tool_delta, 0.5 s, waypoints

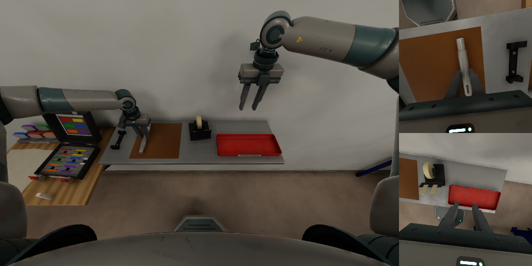R 201 367 429, 0 100 0, 100 0 0, 42. L -309 608 448, 0 100 0, -100 0 0, 25. Base. Head 0 52. Camera 1509, 0 79 62, 100 0 0

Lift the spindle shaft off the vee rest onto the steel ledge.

R500500500 L500500504500500500476 B500500500
